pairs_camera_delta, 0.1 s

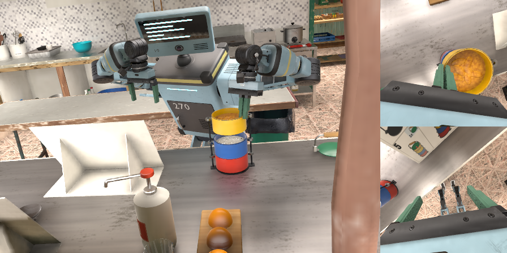R -186 -115 1412, 11 92 38, -85 -11 52, 110. L 187 -40 1204, -5 98 20, -80 -16 57, 4. Base. Camera 659, -11 -92 -38

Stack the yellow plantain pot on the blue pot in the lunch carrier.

R: position x=+0 y=+0 z=+0 | L: position x=+1 y=+10 z=+5 rotation rx=+0.1 ry=-0.3 rz=+0.4 grip=-4 | base forward=+0 left=+0 turn_left=+0.0
